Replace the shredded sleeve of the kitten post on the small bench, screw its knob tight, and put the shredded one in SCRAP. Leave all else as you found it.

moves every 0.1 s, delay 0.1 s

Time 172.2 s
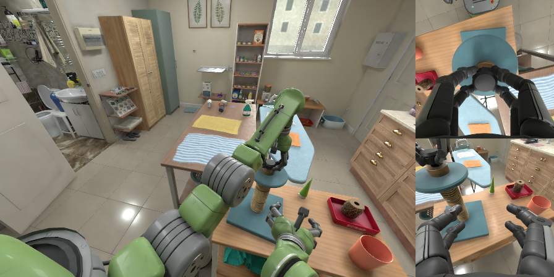C534 R568620318551550570581500441080t519452647i518548646m482548646r482452646e553633213 L564606366500600500421500561020t520518646i518481646m482482646r482519646e512569314

L498499498500550500500e500500500
L498499499500544500500e500500500
L498499499500537500500
L498499499500534500500t498472486i501542475m501540477r501459476e500501500
L498499499500534500500t498478490i501534482m501532484r501467483e499499500
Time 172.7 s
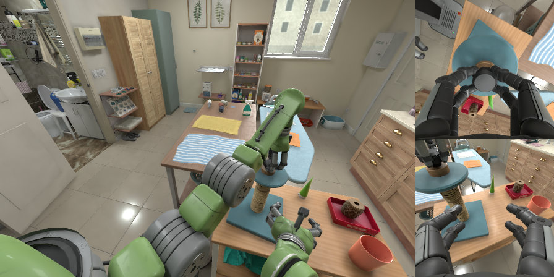C534 R568620318551550570581500441080t519452647i518548646m482548646r482452646e553633213 L564606366499600500493500600020t520518646i518481646m482482646r482519646e513569314

L498499499500533499500t498479491i501533483m501532484r501468484
L498499499500533499500i501534482m501532484r501468483
L498499499501533500500t498478490i501534482m501532484r501468483
L499499499501533500500i501534483m501532484r501467484
L499499499500533500500t498476489i501536481m501534482r501466482
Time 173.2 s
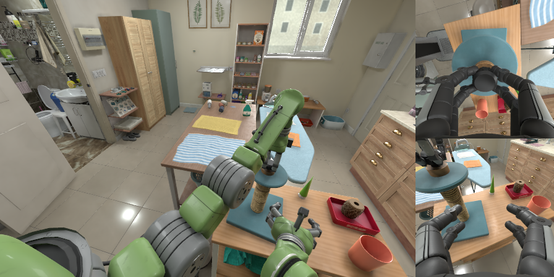C533 R568621318551550570581500441080t519452647i518548646m482548646r482452646e553633213 L564606366500600500554500584021t520519646i518481646m482481646r482519646e513571314

L499499499500533500500i501536481m501534482r501466482
L499499499500533500500t498477490i501535482m501533483r501467483
L499499499500533500500t498476489i501536481m501534482r501466482
L499499499500533500500t498477490i501535482m502533483r502467483
L499499499500533500500t499476489i501536481m502534482r502466482
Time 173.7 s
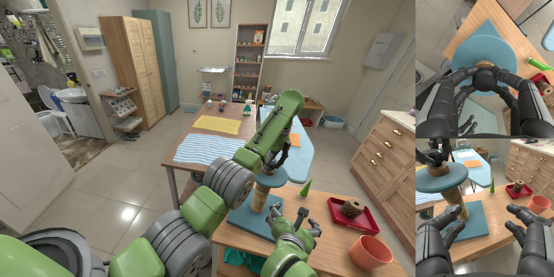C533 R568621319551550570581500441080t519452647i518548646m482548646r482452646e553633214 L564606366500600500595500531021t519519646i518481646m482481646r482519646e513572314

L499499499500533500500t499473487i501540477m501538479r501462479
L499499499500531500500t499470484i501543473m501542475r501458475
L499499499500519500500t498469483i501545471m501543473r501457473
L499499499500507500500i501544471m501543473r501457473
Li501544472m501543473r501457473
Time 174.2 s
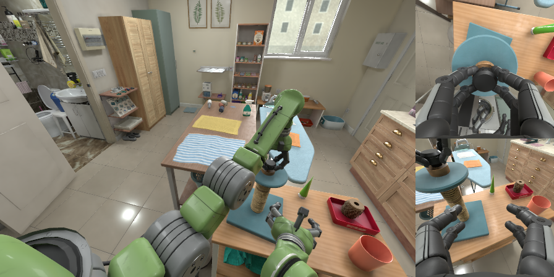C533 R568621319551550570581500441080t519452647i518548646m482548646r482452646e553633214 L564607366500600500599500483021t520518646i518481646m482481646r482519646e513572314

Li501544472m501543473r501457473
L499499499500499500500t499477489i501536481m501535482r501466482
L499499499500497500500t499492497i501513496m501513496r501487496
L499499499500496500500t500501500i500500501m500500501r500500501
L499499499500495500500t500501500i500499500m500499500r500501500
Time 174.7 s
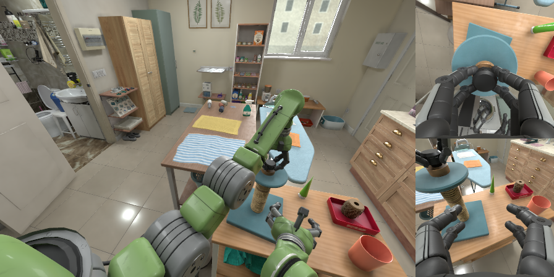C533 R568621319551550570581500441080t519452647i518548646m482548646r482452646e553633214 L564606366500600500599500485023t519519646i518480647m482480647r482520646e513572315

L499500499500495499500t500501499i500499499m500499499r500501499
L498500499500493499500t500501499i500499499m500499499r500502499
L498500499500489500500t500505500i500495500m500496500r500506500
L499500499500479500500t499508501i500492500m500493500r500508500
L499499498500468500500m500493500r500507500
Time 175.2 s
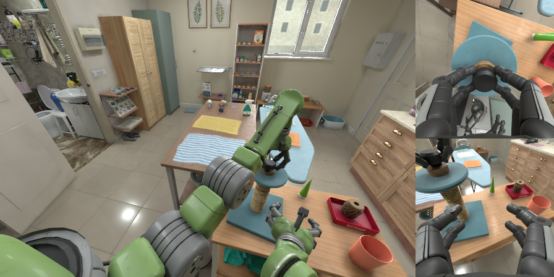C534 R568621318551550570581500441080t519452647i518548646m482548646r482452646e553633213 L564607366500600500600500507035t519525646i518475647m482474647r482526646e513571314

L498499498500458500500t499503501i500497500m500497500r500503501
L498499499500452500500r500501500
L498499499500449500500e498491499
L498498499501448500500e499497500
L498499499500448500500e500500500
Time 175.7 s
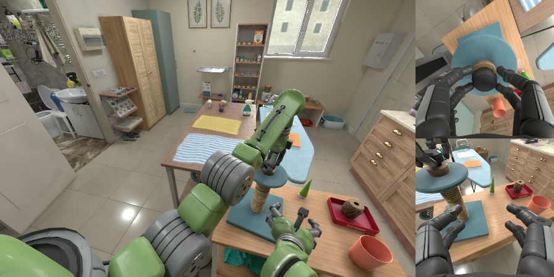C533 R568621318551550570581500441080t519452647i518548646m482548646r482452646e553633213 L564606366500600500565500576041t519528647i518471647m482471647r482529646e512566313

L498499498500449500500e500500501
L498499499500448500500e500500501
L499500499500448500500e500500501
L499499499500448500500e500500501
L498499498500448500500e500500501
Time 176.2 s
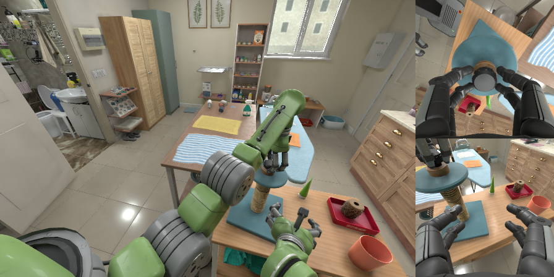C534 R568621318551550570581500441080t519452647i518548646m482548646r482452646e553633213 L564607366500600500473500596041t519528647i518471647m482471647r482529646e512566313

L498499498500448500500e500500500
L498499499500448500500e500501501
L498499499500448500500
L498499499500448500500e499497500
L499499499500448499500e500501501
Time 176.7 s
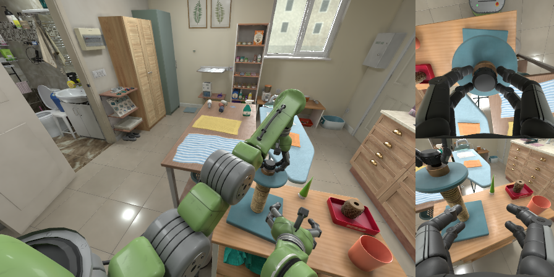C534 R568621318551550570581500441080t519452647i518548646m482548646r482452646e553633213 L564606366499600500405500531041t519528647i518471647m482471647r482529646e512565313

L498499499500449500500e500502501
L498499499500448500500e500501501
L499499499501448500500e500501501
L499499498500448500500e500501500
L498499498500448499500e500501501
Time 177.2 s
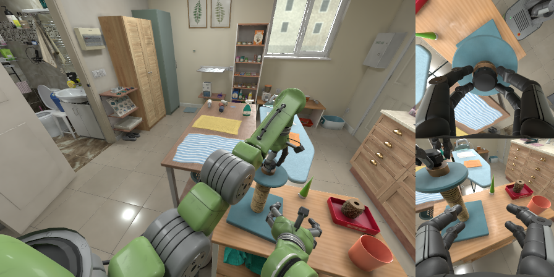C534 R568620318551550570581500441080t519452647i518548646m482548646r482452646e553633213 L564606366500600500421500439041t519528647i518471647m482471647r482529646e512565313

L498500499500448500500e500500501
L498500499500448500500e500500501
L499499499501448500500e500500500
L498499499500448500500e500501500
L498499499500448500500e500501501
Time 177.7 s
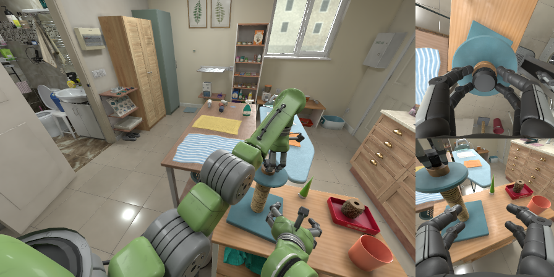C534 R568620318551550570581500441080t519452647i518548646m482548646r482452646e553633214 L564606366500600500516500401041t519528647i518471647m482471647r482529646e512565313

L498499499500448500500e500499500
L499499498500448500500e499498499
L498499498501452500500
L498500499501470500500
hold
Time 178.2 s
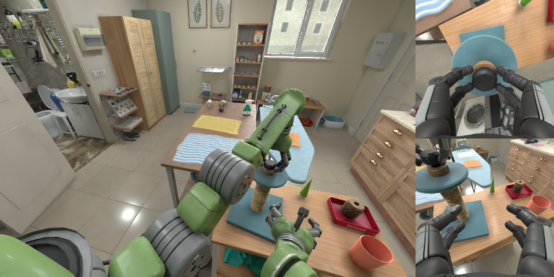C534 R568621318551550570581500441080t519452647i518548646m482548646r482452646e553633213 L564606366500600500583500444041t519528647i518471647m482471647r482529646e511564313

hold
hold
L498499499500502500500t500494500i500505500m500505500r500496500
L498499499500504500500
L498499498500505499500t500494500i500505500m500505500r500496500
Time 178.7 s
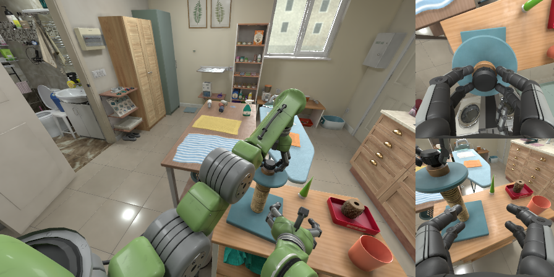C534 R568621318551550570581500441080t519452647i518548646m482548646r482452646e553633213 L564606366500600500584500446036t519525647i518474647m482474647r482527646e511563312

L498499498500505499500t500494500i500505500m500505500r500496500
L498499499500506500500t500499499i500505500m500505500r500496500
L499499499500510500500t500500499i500505500m500501500r500496500
L499500499500521500500i500500499m500499500r500496501
L499500498500531500500t500493498i500509497m500510497r500492498e503510503
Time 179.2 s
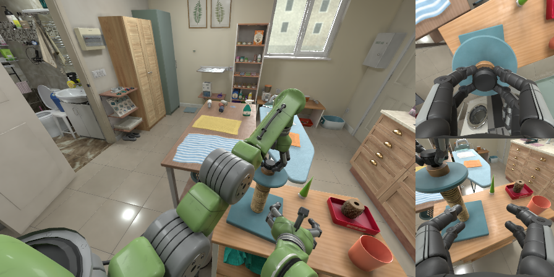C534 R568621318551550570581500441080t519452647i518548646m482548646r482452646e553633213 L564606366500600500575500433028t519523647i518478647m482477647r482522646e511564313

L498500498500535500500t500480492i500527488m500529488r500475489
L499500499500536500500t500470485i500542476m500543476r500461477
L499499499500536500500t499468483i500545472m500545472r500458474
L499498498500536500500i500543474m500543474
L499498498500536500500m500542474e501499501
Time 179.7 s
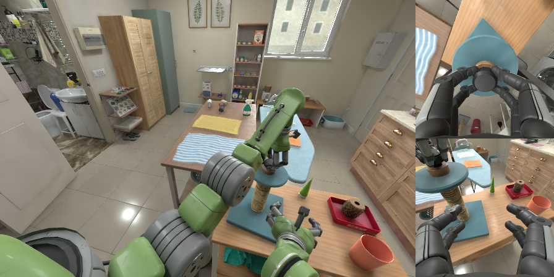C534 R568620318551550570581500441080t519452647i518548646m482548646r482452646e553633214 L564606366500600500518500402021t520518645i518481645m482482646r482519645e512568313

L499498498500535500500
L499499498500536500500
L499499498500536500500e500499501
L499499498500536500500
L499499498500535500500e500499501
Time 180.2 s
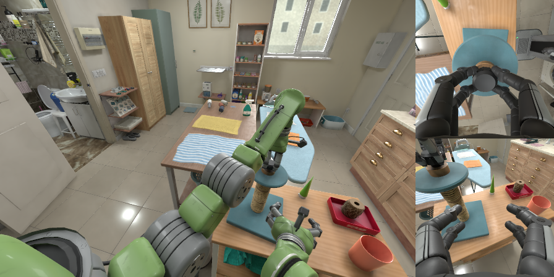C534 R568621318551550570581500441080t519452647i518548646m482548646r482452646e553633213 L564606366500600500452500412021t520518645i518481645m482482646r482519645e512569313

L499499498500535500500
L499499498500536500500e500499501
L498499498500536500500
L498499498500536500500e500498501
L499499498500536500500
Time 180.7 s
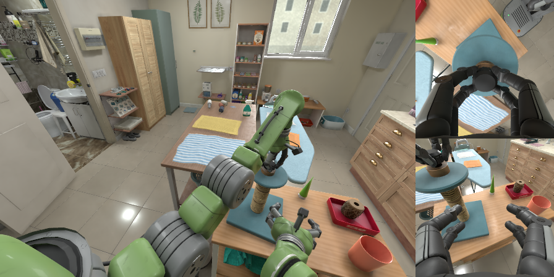C534 R568621318551550570581500441080t519452647i518548646m482548646r482452646e553633213 L564607366500600500408500461021t520518645i518481645m482482646r482519645e512570313

L498499498500536500500
L498499498500536500500
L498499498500536501500
L498499498500536500500
L498499498500535500500
